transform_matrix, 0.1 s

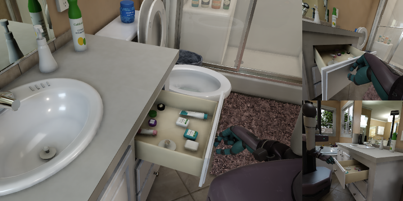R 416 17 83, 29 54 -79, 92 8 39, 1, tips 15 35 124, 16 57 125, 6 44 74, -10 40 66, -21 39 59. Camera -94 297 693, 78 -10 -62, -12 -99 1
matrix: -0.279 0.915 0.291 0.416 0.837 0.083 0.541 0.017 0.471 0.395 -0.789 0.083; gripper: 0.001; thumb: 0.015 0.035 0.124; index: 0.016 0.057 0.125; middle: 0.006 0.044 0.074; ring: -0.010 0.040 0.066; little: -0.021 0.039 0.059

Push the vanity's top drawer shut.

matrix: -0.282 0.915 0.290 0.439 0.835 0.085 0.543 0.066 0.472 0.395 -0.788 0.083; gripper: 0.000; thumb: 0.015 0.039 0.124; index: 0.016 0.054 0.126
